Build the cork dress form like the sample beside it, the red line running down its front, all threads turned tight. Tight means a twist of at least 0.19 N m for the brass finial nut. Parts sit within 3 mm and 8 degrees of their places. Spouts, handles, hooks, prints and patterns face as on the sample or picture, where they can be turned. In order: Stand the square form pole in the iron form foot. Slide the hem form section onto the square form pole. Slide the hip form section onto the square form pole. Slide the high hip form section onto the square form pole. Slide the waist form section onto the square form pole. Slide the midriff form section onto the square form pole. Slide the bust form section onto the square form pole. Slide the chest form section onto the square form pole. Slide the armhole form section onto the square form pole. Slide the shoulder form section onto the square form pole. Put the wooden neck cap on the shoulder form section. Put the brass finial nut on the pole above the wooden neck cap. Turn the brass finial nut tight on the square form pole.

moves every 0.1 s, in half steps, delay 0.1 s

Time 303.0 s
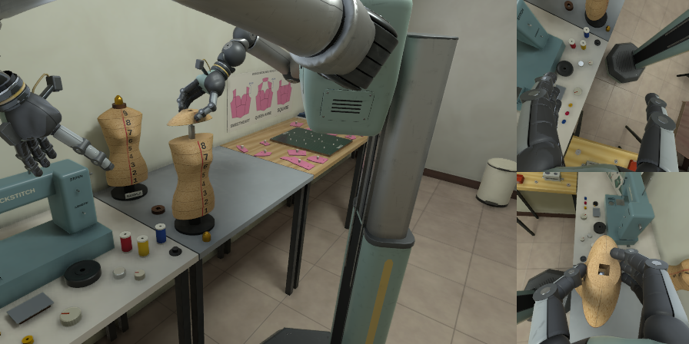C524 R451569507449569449420482557048t500467645i523519644m500533647r477534647e537545591 L416566397526587541594487469126t500576645i523426647m500426647r477426646e470483346

R504518501
R502518501
R503522499
R503528499
R504534500
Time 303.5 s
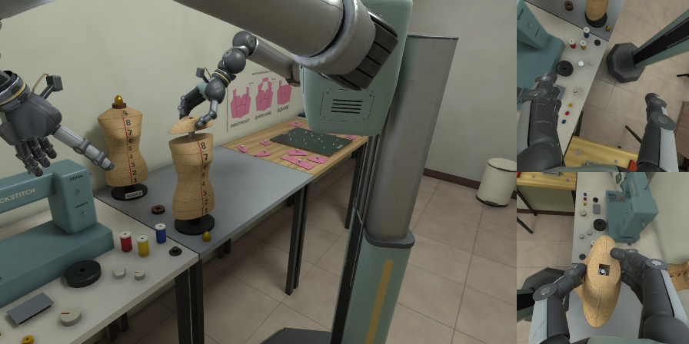C524 R451575507449570450420481556048t500467645i523519644m500533647r477534647e539548589 L416566397526587541594487469126t500576645i523426647m500426647r477426646e470483346

R504534501
R504528501
R503520499
R503516499
hold
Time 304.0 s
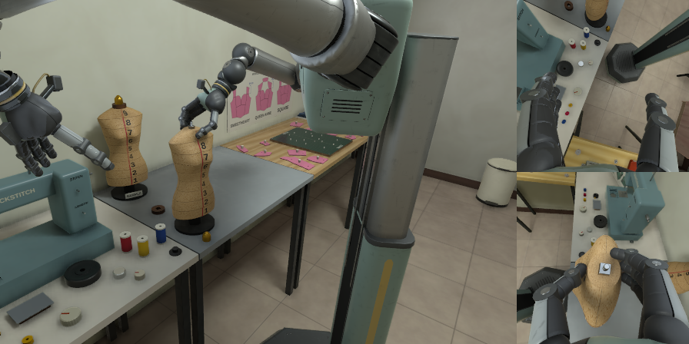C524 R451583507448569450420481556048t500467644i523519644m500533647r477534647e544553587 L416566397526587541594487469126t500576645i523426647m500426647r477426646e470483346

hold
hold
hold
Rt500510498m500491498r500490498
R504508500t500499500m500499500r500499500
Ri500501500m500501500r500501500
